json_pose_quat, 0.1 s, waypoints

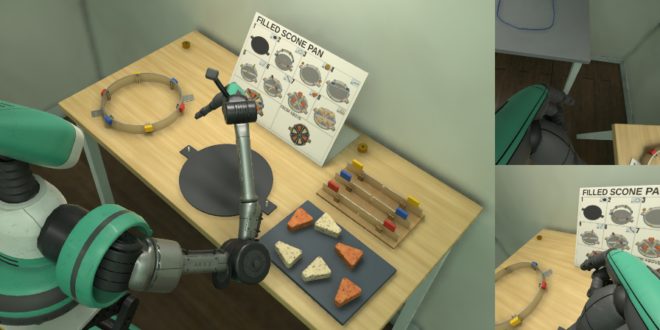R 571 -113 1095, 3 74 -68, 100 -4 0, 72, tips 15 -12 123, 15 105 124, 6 43 74, -10 40 66, -21 39 60. L 325 478 1147, 66 -33 -68, -1 -90 43, 72, tips 15 12 123, 15 -106 124, 6 -43 74, -10 -40 66, -22 -39 60. Base. Camera -286 -692 2002, 58 32 -75, 49 -87 1
{"right": {"position": [0.571, -0.113, 1.095], "rotation": [0.279, -0.662, -0.633, -0.290], "gripper": 0.072, "thumb": [0.015, -0.012, 0.123], "index": [0.015, 0.105, 0.124], "middle": [0.006, 0.043, 0.074], "ring": [-0.010, 0.040, 0.066], "little": [-0.021, 0.039, 0.060]}, "left": {"position": [0.325, 0.478, 1.147], "rotation": [0.207, 0.913, 0.073, 0.342], "gripper": 0.072, "thumb": [0.015, 0.012, 0.123], "index": [0.015, -0.106, 0.124], "middle": [0.006, -0.043, 0.074], "ring": [-0.010, -0.040, 0.066], "little": [-0.022, -0.039, 0.060]}, "base": [0.000, 0.000, 0.000]}

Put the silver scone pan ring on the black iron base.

{"right": {"position": [0.572, -0.111, 1.094], "rotation": [0.270, -0.656, -0.640, -0.294], "gripper": 0.067, "thumb": [0.015, -0.006, 0.124], "index": [0.015, 0.100, 0.125], "ring": [-0.010, 0.040, 0.067]}, "left": {"position": [0.329, 0.478, 1.145], "rotation": [0.200, 0.915, 0.055, 0.347], "gripper": 0.066, "thumb": [0.015, 0.006, 0.124], "index": [0.015, -0.101, 0.125], "little": [-0.021, -0.039, 0.061]}}
